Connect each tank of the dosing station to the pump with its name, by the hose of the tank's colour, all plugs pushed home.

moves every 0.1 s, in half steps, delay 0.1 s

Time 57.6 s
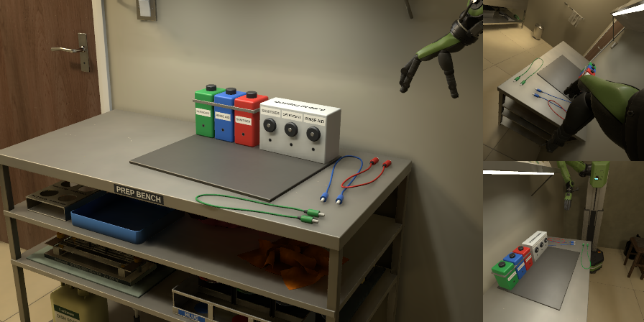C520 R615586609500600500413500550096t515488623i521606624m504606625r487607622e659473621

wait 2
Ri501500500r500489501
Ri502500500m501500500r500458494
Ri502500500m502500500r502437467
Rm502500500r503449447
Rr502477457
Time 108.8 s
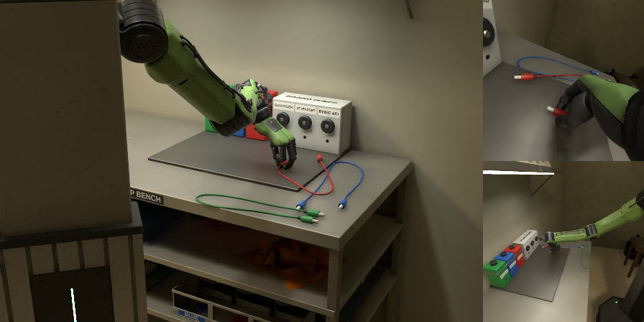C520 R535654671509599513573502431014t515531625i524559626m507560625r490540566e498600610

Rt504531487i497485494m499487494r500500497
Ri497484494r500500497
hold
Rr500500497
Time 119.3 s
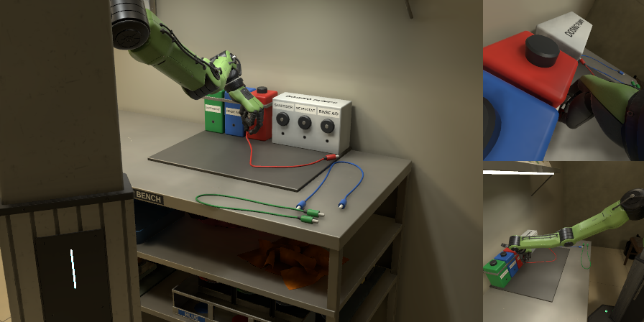C520 R512646727494598516585514449007t514536624i525561627m506556626r490542556e478591661

R500504526508498501500
R498500526
R498498526
R500496524
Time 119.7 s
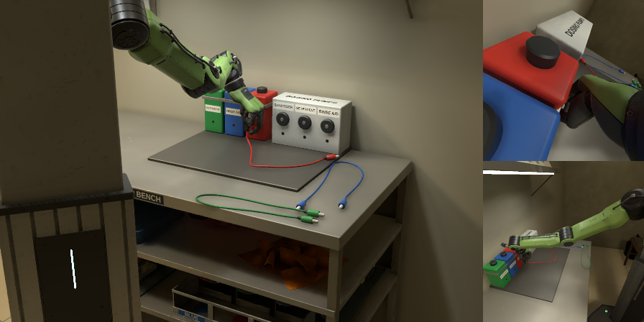C520 R513646728494598517584515448007t514537623i525561627m506557627r490543555e477590662

R502496523
R503500519504496499500
hold
R500502522
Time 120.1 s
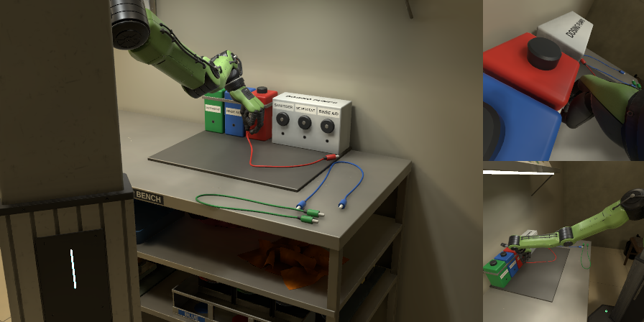C520 R513646728494598517584514448007t514537623i525561627m506557627r490543555e478590662

R498502522
hold
hold
R499502516t507542475i494473487m498474484r500500501
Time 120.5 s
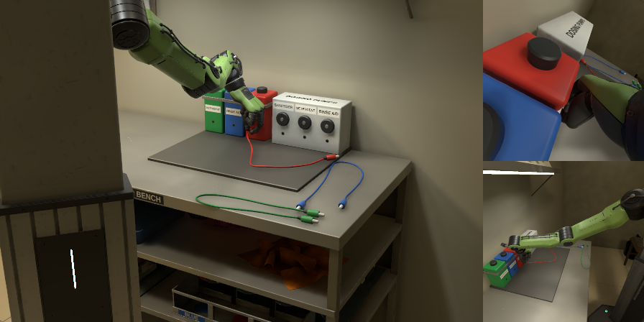C520 R513646728494598517584515448007t514537623i525561627m506557627r490543555e477590662

R498502510503496496500t504523490i497486494m499488493r500498505
R499502506t502498500i499501498m500505498r500500507
R500502502501498496500t501489501i500506499m500510499r500498508
R500500500t501487501i499506499m500510499r500498506
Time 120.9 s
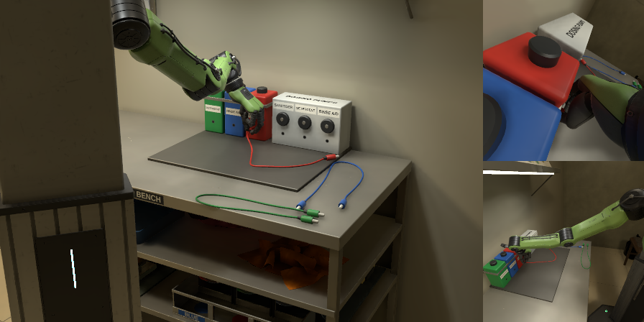C520 R513646728495598517585513449011t514536623i524564626m506560626r490542561e478591660

R502500498t500488501i499504499m500509500r500498504
Rt500496500m500503499
R501496496i500499500m500499500
R491476490499500496500t500501500i500499500m500498500
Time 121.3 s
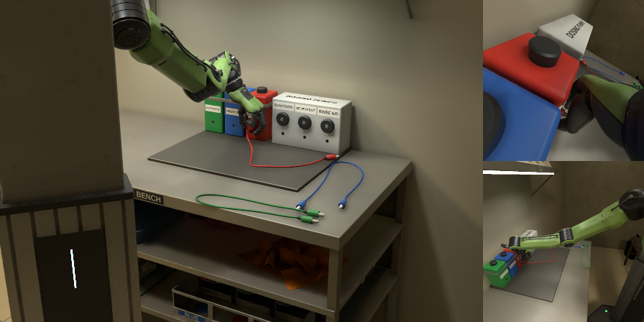C520 R513646728496598518586512450029t515525624i523569625m506569625r490540566e478592660

R481454481499500492500
R471450467507500483500
R467460454516502478500
R504482450512504478500
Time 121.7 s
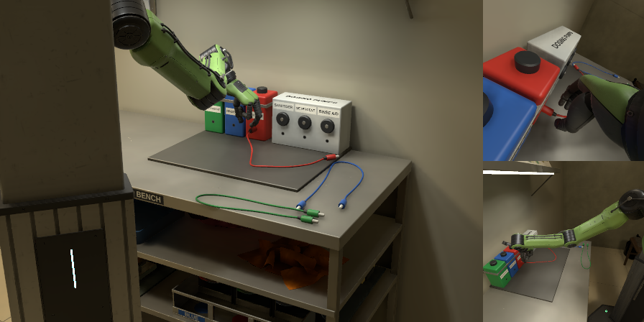C520 R509638723505598521586506450027t515525624i524568625m506568625r490540566e482596654

R556500452501510480500
R589514454490516484500
R593518450486522486500
R592512446486526488500
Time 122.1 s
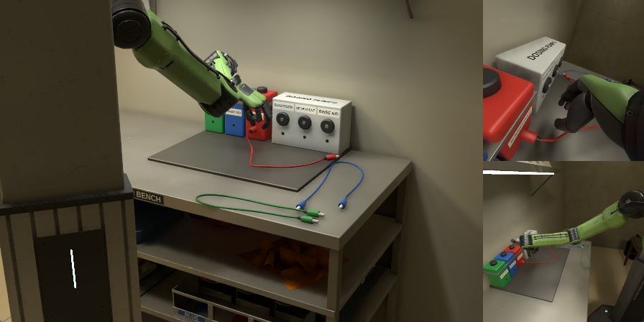C520 R522638713520596519582495443027t515525624i524568625m506568625r490540566e490598644

R591504442486528488500
R589498439485532490500
R585494439487534492500
R579488440489536494500
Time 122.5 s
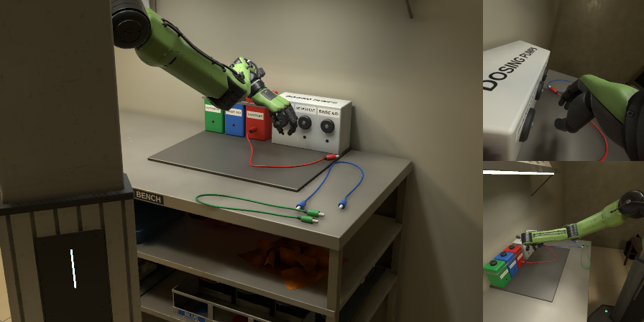C520 R541639700530595504567483428027t515525624i524568625m506568625r490540566e495593644

R574478441490538496500
R570466444494538497500
R565456448501538496500
R558448453505536497500
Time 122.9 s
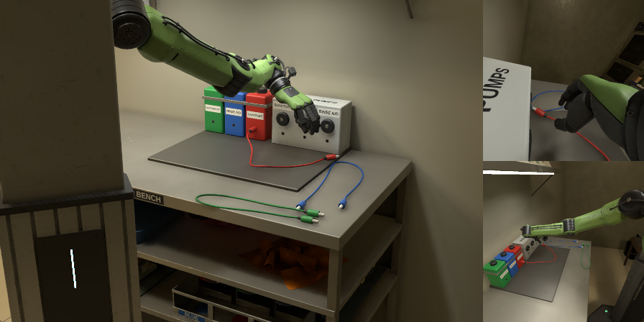C520 R557634688531595491544477413027t515525624i524568625m506568625r490540566e498585648

R550444455506536499500
R539448462506530501500
R525458470506524501500
R513474482504516501500
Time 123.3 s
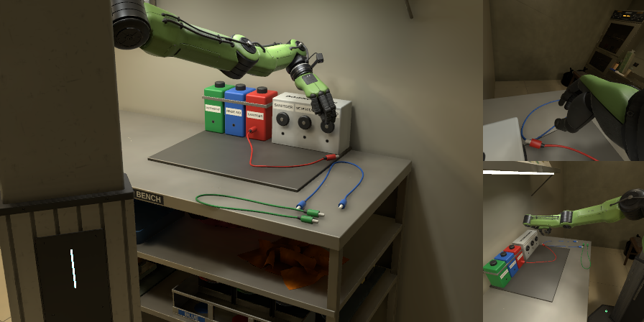C520 R567623679529595488522481404027t515525624i524568625m506568625r490540566e502574651

hold
hold
hold
B500500496
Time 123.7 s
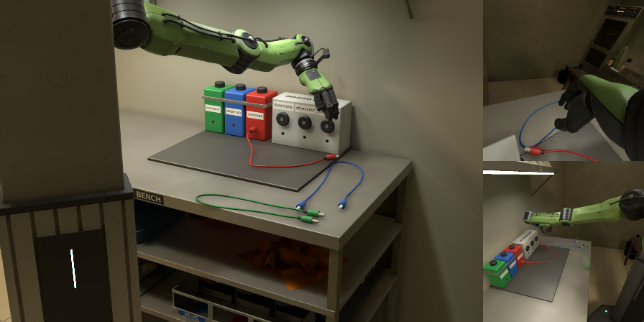C520 R568621677528595488517482403027t515525624i524568625m506568625r490540566e503571652

B500500484
R500500498 B500500467
R503500494 B500500454
B500500454
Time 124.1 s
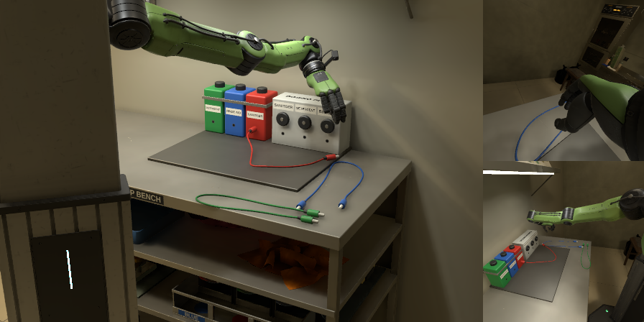C520 R574621667527595486511482402027t515525624i524568625m506568625r490540566e507571647

B500500467
hold
R495498507
hold
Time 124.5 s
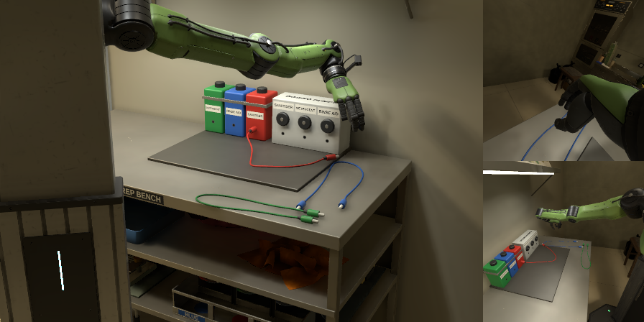C520 R582621653526595484503482402027t515525624i524568625m506568625r490540566e514571637

hold
hold
hold
hold
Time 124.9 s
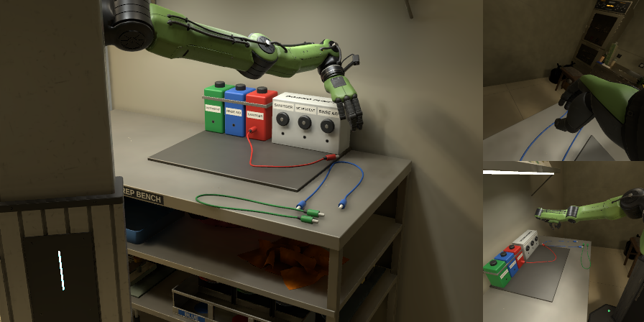C520 R581621654526595484504482402027t515525624i524568625m506568625r490540566e513571638

hold
R500504500
R500518500e500518500
R500534500e500536500
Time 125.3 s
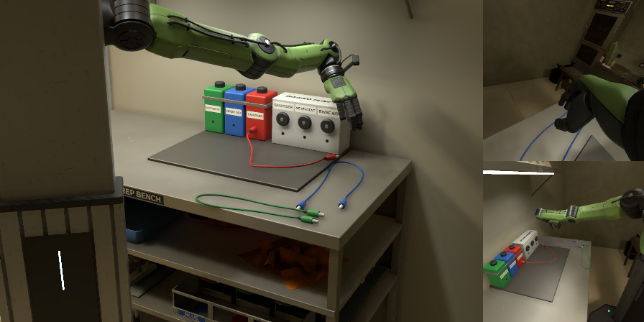C520 R581622654526595484504482402027t515525624i524568625m506568625r490540566e513571638

R500548502e500548500
R500554502e498548502
R500552500e498548502
R500550500e500546500
